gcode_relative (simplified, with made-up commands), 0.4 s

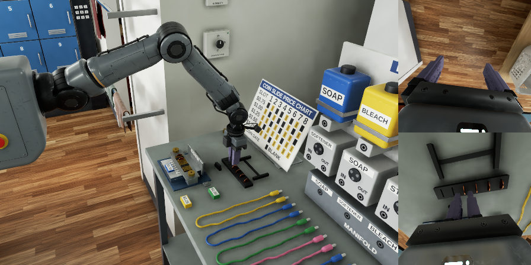R -16 -785 55, 0 0 -100, -100 -4 0, 16. L 579 58 33, 0 0 -100, 0 100 0, 94. Base. Camera -916 -289 786, 80 -31 -51, -37 -93 -1

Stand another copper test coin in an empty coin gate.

T1 G91 G1 X0.0 Y0.6 Z-16.1 A0.0 B0.0 C-0.5 S16.3
